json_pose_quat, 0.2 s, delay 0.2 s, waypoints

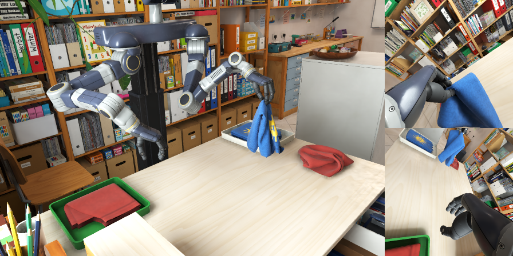R 430 -339 222, 0 0 -100, 48 88 0, 41, tips 15 19 125, 21 75 126, 4 74 125, -13 75 122, -28 77 109. L 543 193 318, 33 0 -94, -94 1 -33, 0, tips 16 -40 125, 21 -53 126, 2 -48 126, -12 -47 122, -28 -49 109. Base. Camera 1251 -853 717, -70 61 -38, 67 74 -5
{"right": {"position": [0.430, -0.339, 0.222], "rotation": [0.000, -0.248, -0.969, 0.002], "gripper": 0.041, "thumb": [0.015, 0.019, 0.125], "index": [0.021, 0.075, 0.126], "middle": [0.004, 0.074, 0.125], "ring": [-0.013, 0.075, 0.122], "little": [-0.028, 0.077, 0.109]}, "left": {"position": [0.543, 0.193, 0.318], "rotation": [0.118, -0.694, 0.700, -0.118], "gripper": 0.000, "thumb": [0.016, -0.040, 0.125], "index": [0.021, -0.053, 0.126], "middle": [0.002, -0.048, 0.126], "ring": [-0.012, -0.047, 0.122], "little": [-0.028, -0.049, 0.109]}, "base": [0.000, 0.000, 0.000]}

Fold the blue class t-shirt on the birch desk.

{"right": {"rotation": [0.001, -0.242, -0.970, 0.003], "gripper": 0.040, "thumb": [0.015, 0.018, 0.124], "middle": [0.004, 0.075, 0.125], "ring": [-0.012, 0.074, 0.123]}, "left": {"position": [0.547, 0.203, 0.318], "rotation": [0.120, -0.690, 0.703, -0.123], "thumb": [0.019, -0.075, 0.107], "index": [0.019, -0.033, 0.117], "middle": [0.005, -0.038, 0.120], "little": [-0.028, -0.050, 0.109]}}
